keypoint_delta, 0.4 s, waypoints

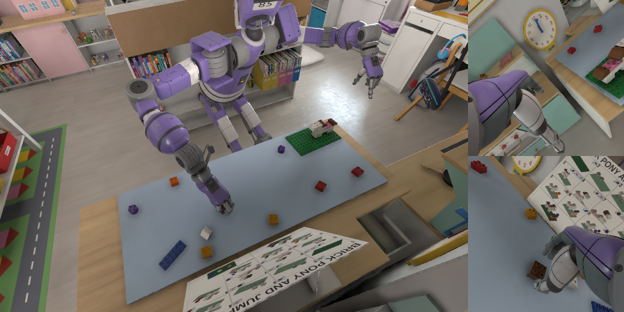R -82 700 362, 0 100 0, 70 0 -71, 51, tips 15 14 124, 23 80 125, 6 80 126, -10 40 66. L 551 592 856, 0 100 0, -26 0 97, 71, tips 15 12 123, 15 -104 124, 6 -44 74, -10 -41 66. Base. Camera 753, -4 77 64, 100 5 0

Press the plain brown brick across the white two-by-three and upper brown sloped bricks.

R500505500503500497497500504t500502500i500499500m500498500r500500500 L500500500499500504501499495t500500500i500498500m500500500r500500500 B500500500
